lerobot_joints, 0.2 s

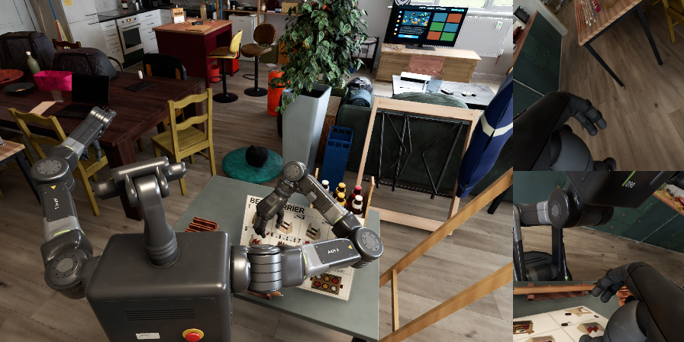R joints 51 67 -32 118 123 -103 -67, 286 -267 224, 0 1 -100, -53 85 1, 51, tips 15 14 125, 24 79 126, 6 79 125, -10 40 66, -21 39 59. L joints 108 32 -102 43 64 -96 84, 629 448 304, 0 1 -100, -20 -98 -1, 37, tips 15 -21 125, 24 -73 125, 6 -72 125, -10 -40 66, -21 -39 59. Torso joints 315. Base. Camera -433 -181 993, 81 -4 -59, -4 -100 1
{"right_j1.pos": 50.8, "right_j2.pos": 66.7, "right_j3.pos": -32.1, "right_j4.pos": 117.8, "right_j5.pos": 122.8, "right_j6.pos": -102.9, "right_j7.pos": -67.3, "right_grip.pos": 53, "right_thumb_x.pos": 14.5, "right_thumb_y.pos": 13.7, "right_thumb_z.pos": 124.6, "right_index_x.pos": 23.8, "right_index_y.pos": 79.2, "right_index_z.pos": 125.5, "right_middle_x.pos": 6.4, "right_middle_y.pos": 79.3, "right_middle_z.pos": 125.3, "right_ring_x.pos": -10.2, "right_ring_y.pos": 40.4, "right_ring_z.pos": 65.9, "right_little_x.pos": -21.1, "right_little_y.pos": 38.6, "right_little_z.pos": 59.5, "left_j1.pos": 107.9, "left_j2.pos": 32.3, "left_j3.pos": -101.8, "left_j4.pos": 43.2, "left_j5.pos": 64.0, "left_j6.pos": -95.7, "left_j7.pos": 84.2, "left_grip.pos": 39, "left_thumb_x.pos": 15.3, "left_thumb_y.pos": -20.6, "left_thumb_z.pos": 124.6, "left_index_x.pos": 24.0, "left_index_y.pos": -72.9, "left_index_z.pos": 125.2, "left_middle_x.pos": 6.1, "left_middle_y.pos": -72.5, "left_middle_z.pos": 125.0, "left_ring_x.pos": -10.1, "left_ring_y.pos": -39.9, "left_ring_z.pos": 65.8, "left_little_x.pos": -21.1, "left_little_y.pos": -39.1, "left_little_z.pos": 59.3, "t1.pos": 315.3, "forward.pos": 0.0, "left.pos": 0.0, "turn_left.pos": 0.0}

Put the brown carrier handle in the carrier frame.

{"right_j1.pos": 47.7, "right_j2.pos": 62.7, "right_j3.pos": -35.1, "right_j4.pos": 121.9, "right_j5.pos": 119.4, "right_j6.pos": -103.3, "right_j7.pos": -71.8, "right_grip.pos": 53, "right_thumb_x.pos": 14.6, "right_thumb_y.pos": 13.7, "right_thumb_z.pos": 124.6, "right_index_x.pos": 23.8, "right_index_y.pos": 78.8, "right_index_z.pos": 125.5, "right_middle_x.pos": 6.3, "right_middle_y.pos": 79.3, "right_middle_z.pos": 125.3, "right_ring_x.pos": -10.2, "right_ring_y.pos": 40.3, "right_ring_z.pos": 66.0, "right_little_x.pos": -20.7, "right_little_y.pos": 38.6, "right_little_z.pos": 59.6, "left_j1.pos": 107.9, "left_j2.pos": 32.3, "left_j3.pos": -101.8, "left_j4.pos": 43.1, "left_j5.pos": 64.0, "left_j6.pos": -95.6, "left_j7.pos": 84.1, "left_grip.pos": 39, "left_thumb_x.pos": 15.4, "left_thumb_y.pos": -20.5, "left_thumb_z.pos": 124.6, "left_index_x.pos": 24.0, "left_index_y.pos": -72.8, "left_index_z.pos": 125.2, "left_middle_x.pos": 6.1, "left_middle_y.pos": -72.5, "left_middle_z.pos": 124.9, "left_ring_x.pos": -10.2, "left_ring_y.pos": -39.9, "left_ring_z.pos": 65.2, "left_little_x.pos": -21.4, "left_little_y.pos": -39.3, "left_little_z.pos": 58.5, "t1.pos": 315.2, "forward.pos": 0.0, "left.pos": 0.0, "turn_left.pos": 0.0}
